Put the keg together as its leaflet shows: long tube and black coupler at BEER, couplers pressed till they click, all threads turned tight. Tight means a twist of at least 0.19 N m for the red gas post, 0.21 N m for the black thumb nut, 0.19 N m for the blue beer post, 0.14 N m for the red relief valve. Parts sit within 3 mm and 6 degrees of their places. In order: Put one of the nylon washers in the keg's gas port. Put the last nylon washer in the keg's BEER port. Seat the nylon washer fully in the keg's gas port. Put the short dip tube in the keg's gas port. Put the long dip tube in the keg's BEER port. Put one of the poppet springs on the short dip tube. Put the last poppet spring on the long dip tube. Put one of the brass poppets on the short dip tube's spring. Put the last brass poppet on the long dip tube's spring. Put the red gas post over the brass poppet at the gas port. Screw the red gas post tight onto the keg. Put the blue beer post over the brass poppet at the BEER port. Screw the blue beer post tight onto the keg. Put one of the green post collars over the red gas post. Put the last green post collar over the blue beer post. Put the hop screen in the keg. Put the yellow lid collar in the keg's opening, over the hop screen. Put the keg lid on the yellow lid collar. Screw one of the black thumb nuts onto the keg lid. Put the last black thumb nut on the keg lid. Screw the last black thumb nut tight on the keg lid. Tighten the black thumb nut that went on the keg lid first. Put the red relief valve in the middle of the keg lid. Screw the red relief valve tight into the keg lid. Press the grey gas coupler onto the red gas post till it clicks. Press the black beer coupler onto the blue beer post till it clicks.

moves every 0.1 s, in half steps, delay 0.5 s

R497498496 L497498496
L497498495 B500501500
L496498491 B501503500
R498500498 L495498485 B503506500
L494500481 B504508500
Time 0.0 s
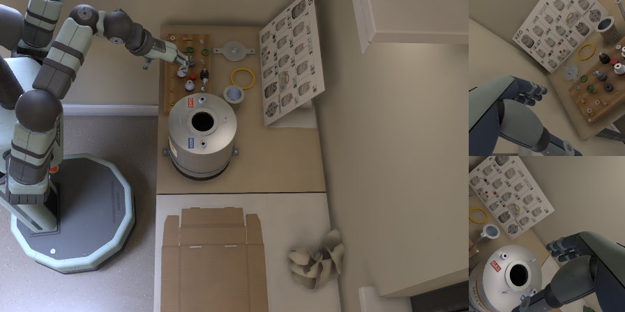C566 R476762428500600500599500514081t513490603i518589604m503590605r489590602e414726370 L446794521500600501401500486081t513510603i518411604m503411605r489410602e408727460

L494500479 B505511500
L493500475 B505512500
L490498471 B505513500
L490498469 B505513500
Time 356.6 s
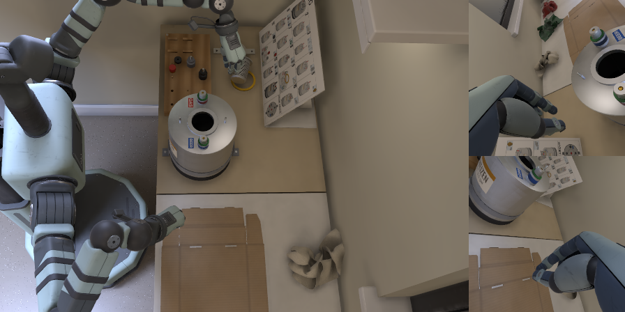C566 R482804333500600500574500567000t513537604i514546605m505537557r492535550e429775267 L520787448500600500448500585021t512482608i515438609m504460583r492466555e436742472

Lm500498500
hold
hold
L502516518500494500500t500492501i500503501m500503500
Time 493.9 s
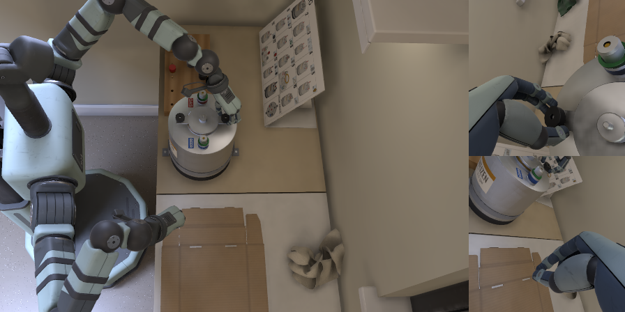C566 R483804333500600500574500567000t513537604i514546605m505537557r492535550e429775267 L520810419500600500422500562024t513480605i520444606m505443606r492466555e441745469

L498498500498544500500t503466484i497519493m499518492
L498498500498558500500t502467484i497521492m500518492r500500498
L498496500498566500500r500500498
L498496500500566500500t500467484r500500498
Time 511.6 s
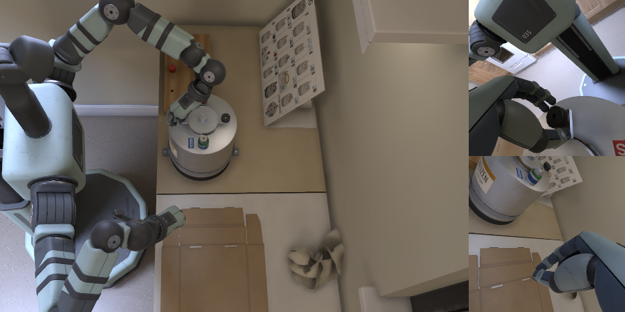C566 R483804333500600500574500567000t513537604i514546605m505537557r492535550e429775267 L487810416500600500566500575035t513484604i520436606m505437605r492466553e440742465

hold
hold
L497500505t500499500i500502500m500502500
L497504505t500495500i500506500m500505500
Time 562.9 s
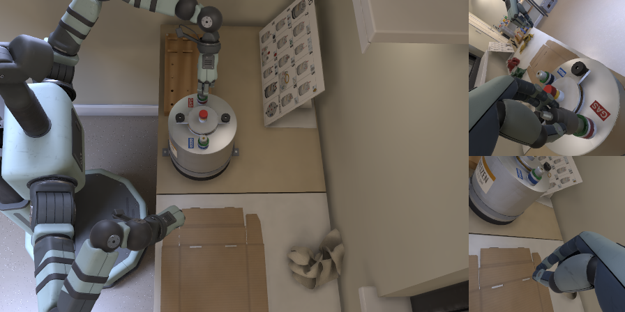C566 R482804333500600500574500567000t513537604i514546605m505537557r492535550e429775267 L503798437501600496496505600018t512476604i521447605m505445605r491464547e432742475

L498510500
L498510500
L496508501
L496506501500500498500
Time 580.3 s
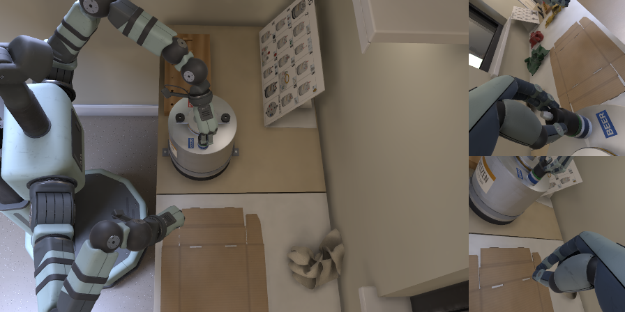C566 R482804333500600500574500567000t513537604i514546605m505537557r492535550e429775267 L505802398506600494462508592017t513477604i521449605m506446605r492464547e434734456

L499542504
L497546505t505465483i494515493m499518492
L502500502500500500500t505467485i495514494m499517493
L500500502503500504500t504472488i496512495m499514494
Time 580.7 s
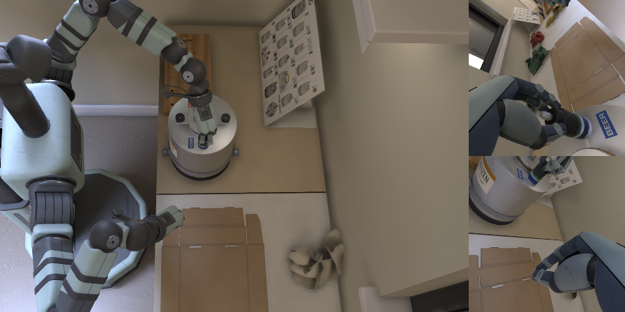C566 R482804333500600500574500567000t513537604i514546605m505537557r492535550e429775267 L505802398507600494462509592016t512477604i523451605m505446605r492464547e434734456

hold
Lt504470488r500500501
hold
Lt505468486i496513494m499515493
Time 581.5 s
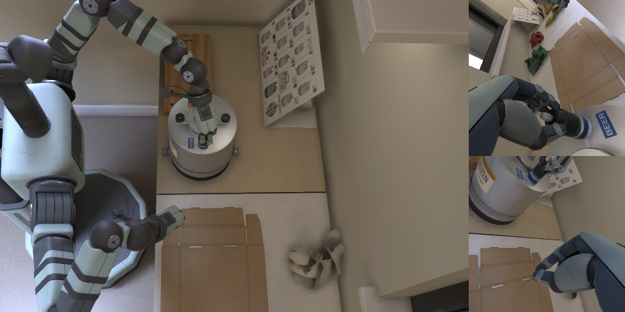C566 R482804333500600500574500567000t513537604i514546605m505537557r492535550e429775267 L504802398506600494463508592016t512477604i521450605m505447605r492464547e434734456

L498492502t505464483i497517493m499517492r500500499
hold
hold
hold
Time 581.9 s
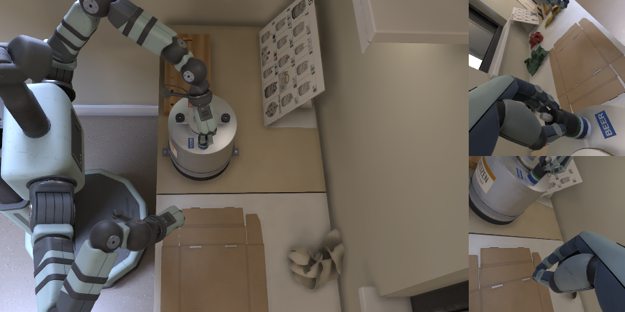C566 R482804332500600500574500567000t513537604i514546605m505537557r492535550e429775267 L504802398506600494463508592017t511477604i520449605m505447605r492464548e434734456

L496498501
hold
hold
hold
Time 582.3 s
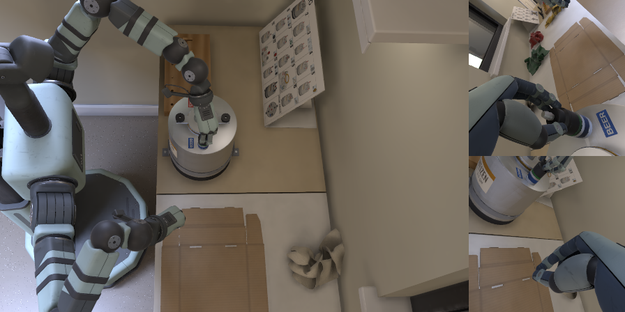C566 R483804333500600500574501567000t513537604i514546605m505537557r492535550e429775267 L505801398505600494462508592016t513477604i523450605m508447605r492464547e434734456

L496498501500500500500
hold
hold
hold
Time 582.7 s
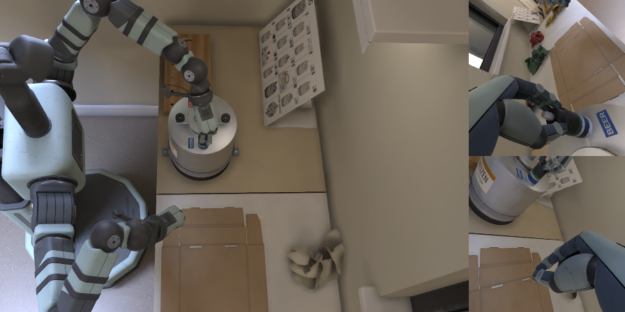C566 R483804333500600500574500567000t513537604i514546605m505537557r492535550e429775267 L505801398506600494462508592016t513477604i524451605m508447605r492464547e434734456

Rr500499501 L496496501t503470487i494513494m496515493
Rt500496501i500503501m500500501r500499502 L496494501502498502500t501488497i497505498m498506498
Rt500483502i499514502m500499503r500499503 Lt501500500i501500500m501500500
Rt500473501i499523501m500499504r500499504 L498494502500498500500t501501500i501500500m501499500
Rt500475500i499521500 Li501499500m501499500
Rm500500502r500500502 L496496503500498500500t500500499m501499500
Rt500493499i500505499m500500502 Lt500501499i501497499m501498499
L498498500500498500500t500505499i500492499m500494499r500501502
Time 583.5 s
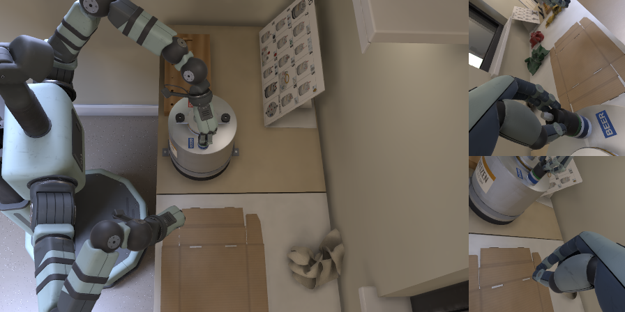C566 R482804333500600500574500567000t513536604i514547605m505537557r492534551e429775267 L504801398505600494462507592017t512477604i522450605m506446605r492464547e433733456

L498486502t500507500i499489500m498490499r500501504
L496472503t500508501i499488501m498489501r500502505
L497458505t500509501i498488501m498490501r500501505
L497450513i497491500r500501504
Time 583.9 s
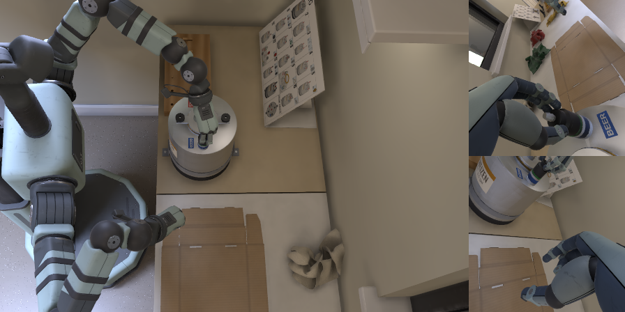C566 R482804333500600500574500567030t513510605i512570606m505536561r492534555e429775267 L505801398505600494460507591021t513480604i524448605m508445606r492464547e433733456

L496456540m499497500r500500503
L496466568i498498500r500500502
L496476589
L496478597
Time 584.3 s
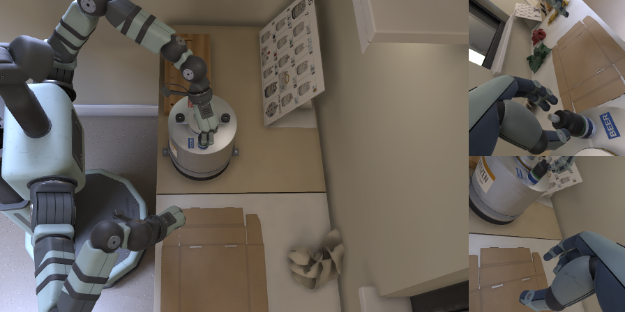C566 R483804333500600500574500567033t513508605i513571605m505536563r492534555e429775267 L505797398505600495459507591040t512487604i523436605m507434605r492466551e431732456

L494480599
L496478599
L496478597
L496480597
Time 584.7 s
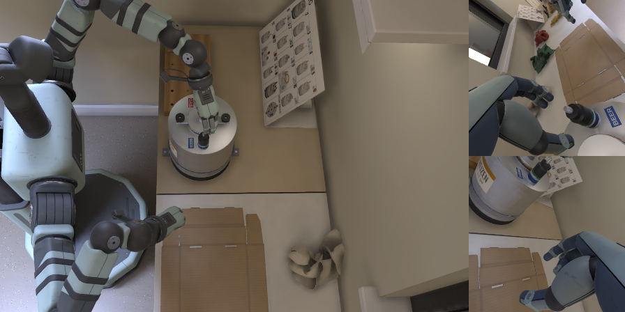C566 R482804332500600500574500567033t513508605i513571605m505536563r492534555e429775267 L504789406505600495460507591050t512492605i520429605m506430605r492466555e428731460

L496480599
L496480597
L496482589500500500500
L495488577
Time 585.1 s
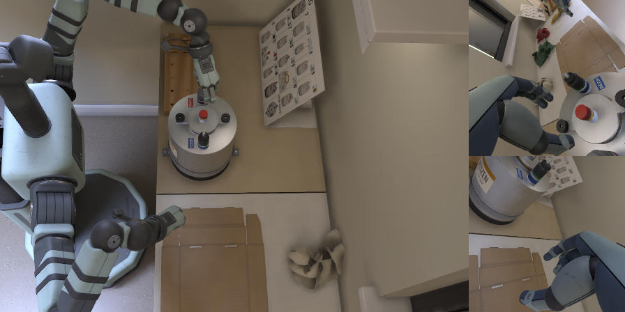C566 R482804333500600500574500567033t513508605i513571605m505536563r492534555e429775267 L504784427505600494459507591051t512492605i520429606m506430605r492466555e422732470

R498500500 L495498556
L498506537
L497506517500500500500
hold
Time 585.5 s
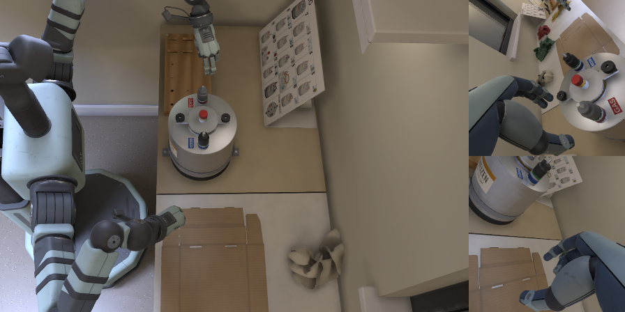C566 R482804333500600500574500567033t513508605i513571605m505536563r492534555e429775267 L503780451505600495459507591051t512492605i520429606m506430605r492466555e419736479

hold
L498498500
hold
hold
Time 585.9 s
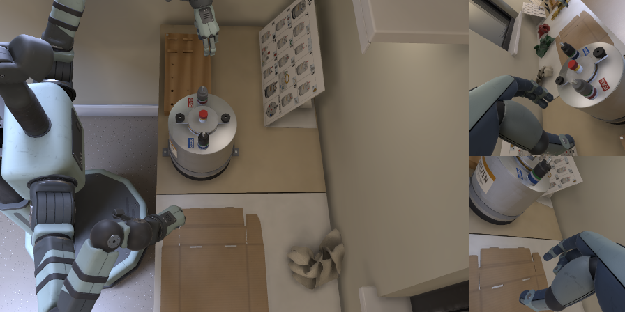C566 R482804333500600500574500567033t513508605i513571605m505536563r492534555e429775267 L502780463505600495459507591051t512492605i520429606m506430605r492466555e419738482

hold
hold
hold
L498500498
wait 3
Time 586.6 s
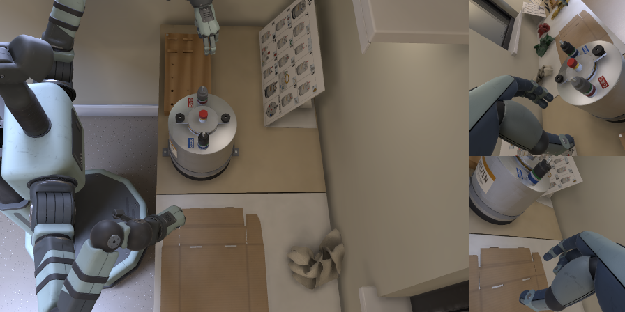C566 R482805333500600500574500567033t513508605i513571605m505536563r492534555e429775267 L502780463505600495459507591051t512492605i520429606m506430605r492466555e419738482

hold
hold
hold
hold
hold
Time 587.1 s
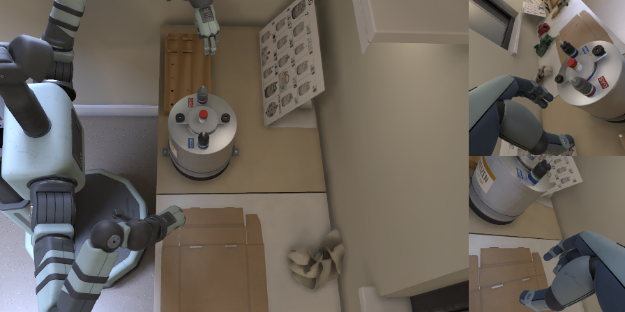C566 R482805333500600500574500567033t513508605i513571605m505536563r492534555e429775267 L502780462505600495459507591051t512492605i520429606m506430605r492466555e419738482

hold
hold
hold
hold
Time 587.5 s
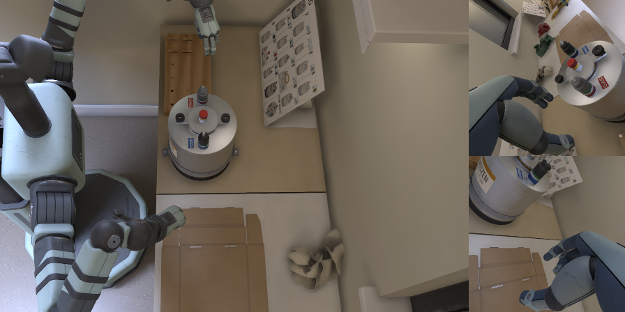C566 R482805333500600500574500567033t513508605i513571605m505536563r492534555e429775267 L502780462505600495459507591051t512492605i520429606m506430605r492466555e419738482

done
